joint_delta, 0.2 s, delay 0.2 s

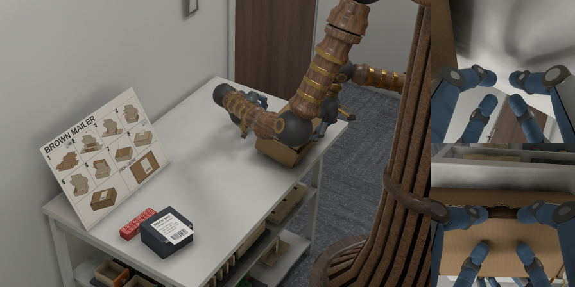R joints -31 -5 -29 107 -12 -85 -17, 351 182 99, 29 17 -94, 19 95 23, 61, tips 0 -41 179, 39 -1 178, 1 40 178, -40 -3 178. L joints -77 -26 73 86 72 -65 -92, 558 264 51, 30 -66 -69, -9 70 -71, 30, tips 0 25 179, 25 0 179, 0 -25 179, -25 0 179. Torso joints 548. Base. Camera -1182 1297 1445, 72 -35 -60, -45 -89 -1

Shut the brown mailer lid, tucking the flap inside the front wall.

R504502506496511506483519t500485505i509493503m499503501r499504501 L500500500502499500502499t500500500i500500500m500500500r500500500 B500500500
